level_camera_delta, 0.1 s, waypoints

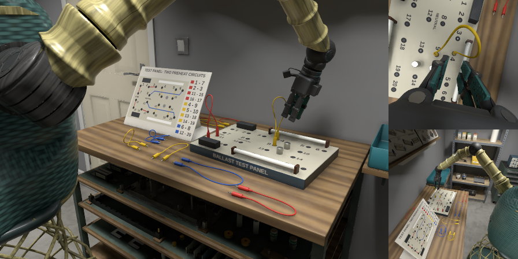R 344 293 1014, -23 95 23, 69 0 72, 30. Base. Camera 441, -1 33 95, 100 2 0

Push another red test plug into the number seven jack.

R520454510501500500500 B500500500
